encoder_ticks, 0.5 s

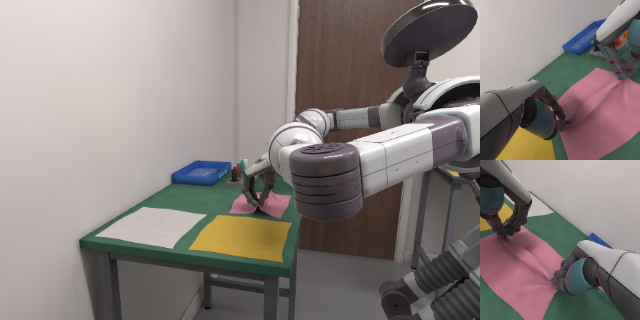R joints 109 57 -85 134 47 -77 71, 610 -125 48, -1 1 -100, 98 18 -1, 0, tips 21 56 153, 35 59 154, 5 62 155. L joints 110 49 -86 132 -135 81 -104, 620 77 46, 0 0 -100, -99 17 0, 0, tips 23 -53 152, 30 -72 153, 6 -67 153. Torso joints 372. Base. Camera 428 1098 413, 24 -95 -21, -97 -25 0
3287,2692,1078,3576,2578,1174,2858,0,21,56,153,35,59,154,5,62,155,3296,2608,1066,3550,510,2966,859,0,23,-53,152,30,-72,153,6,-67,153,372,0,0,2048

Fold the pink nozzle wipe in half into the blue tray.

3307,2692,1091,3580,2609,1161,2851,0,24,78,144,29,45,148,6,53,150,3315,2607,1079,3553,540,2980,846,0,24,-73,144,30,-61,149,6,-63,151,372,0,0,2048
